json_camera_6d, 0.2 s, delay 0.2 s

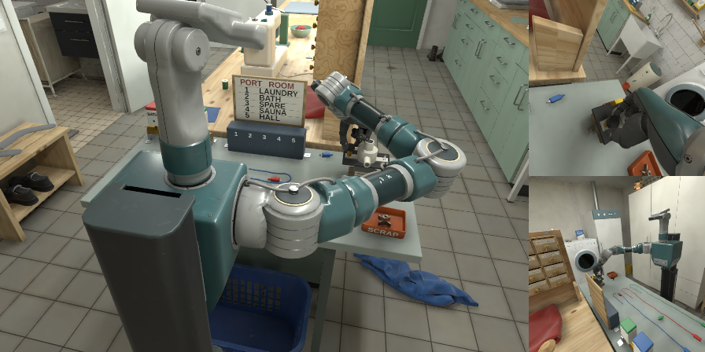R 260 -94 1084, -1 81 58, 89 -26 37, 14, tips 14 27 124, 15 67 124, 7 43 65, -10 41 58, -22 41 53. Base. Camera 1558, 0 -82 -58
{"arm": {"position": [0.260, -0.094, 1.084], "rotation": [-0.454, -0.521, 0.723, 0.891, -0.257, 0.374], "gripper": 0.014, "thumb": [0.014, 0.027, 0.124], "index": [0.015, 0.067, 0.124], "middle": [0.007, 0.043, 0.065], "ring": [-0.010, 0.041, 0.058], "little": [-0.022, 0.041, 0.053]}, "base": [0.000, 0.000, 0.000]}

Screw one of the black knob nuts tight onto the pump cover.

{"arm": {"position": [0.260, -0.093, 1.085], "rotation": [-0.761, -0.378, 0.527, 0.649, -0.439, 0.621], "gripper": 0.013, "thumb": [0.014, 0.027, 0.124], "index": [0.015, 0.066, 0.124], "middle": [0.007, 0.043, 0.065], "ring": [-0.010, 0.041, 0.058], "little": [-0.021, 0.040, 0.053]}, "base": [0.000, 0.000, 0.000]}
